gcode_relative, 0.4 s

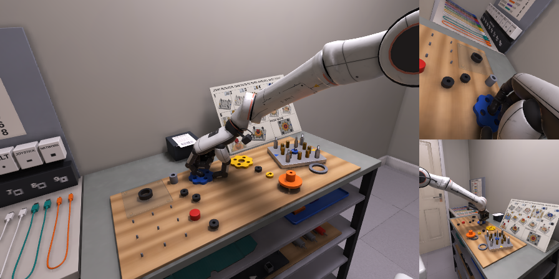R 710 22 810, 7 6 -100, 75 66 9, 16, tips 24 40 154, 25 94 157, 9 62 106, -14 57 94, -30 55 85. Base. Camera 187 414 1257, 71 -56 -42, -65 -76 -8

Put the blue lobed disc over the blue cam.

G91 G1 X0.1 Y0.0 Z-0.4 A0.0 B0.0 C0.0 S10.1
M100 (thumb) 0.3 2.1 0.4
M100 (index) -0.2 -1.7 -0.4
